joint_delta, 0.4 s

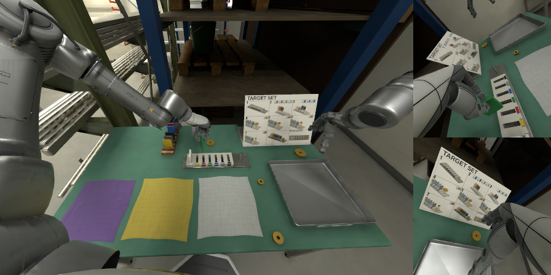R joints 68 86 -62 111 -111 66 -124, 594 -345 253, 0 0 -100, 99 -14 0, 104, tips 9 -10 133, 25 112 135, 7 113 135, -11 113 131. L joints 111 56 -137 117 41 -2 59, 594 119 168, 1 1 -100, -45 89 1, 0, tips 17 -41 134, 17 -61 135, 7 -48 68, -11 -46 60. Torso joints 732. Base. Head 10 44. Camera 137 13 635, 71 13 -70, 18 -98 0

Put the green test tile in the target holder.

L518414458445491611461500t502483494i503516494m500501500r500501501 B500500500 E500501
